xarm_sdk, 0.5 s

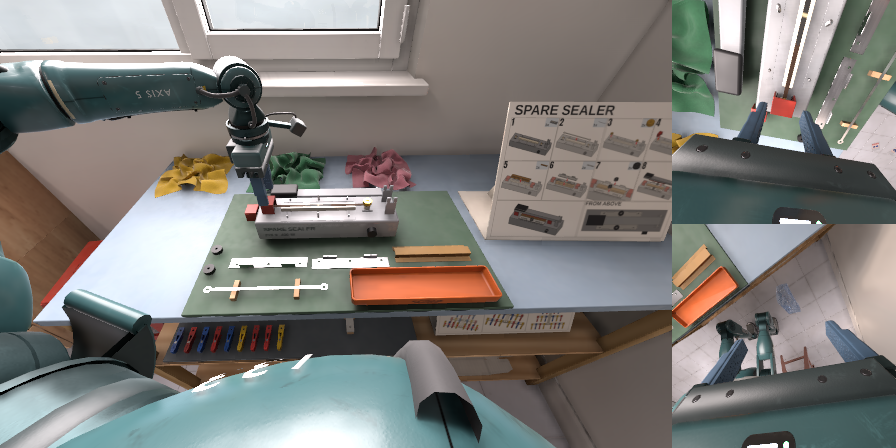R 337 -341 305, 0 1 -100, 0 -100 -1, 110. L 454 297 122, 1 1 -100, -94 -33 -1, 46. Base. Head 18 45. Camera 107 25 437, 67 22 -71, 31 -95 0
right.set_servo_cartesian([336.7, -341.0, 304.9, -179.6, 0.1, 0.0])
right.set_gripper_position(850)
left.set_servo_cartesian([454.1, 296.6, 122.1, -179.3, 0.3, -70.9])
left.set_gripper_position(358)
base.move(0.0, 0.0, 0.0)
head.move(17.9, 44.9)

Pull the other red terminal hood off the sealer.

right.set_servo_cartesian([336.8, -341.0, 305.2, -179.6, 0.0, 0.0])
left.set_servo_cartesian([453.9, 296.3, 115.1, -179.4, 0.1, -70.9])
base.move(-0.1, 0.1, 0.0)
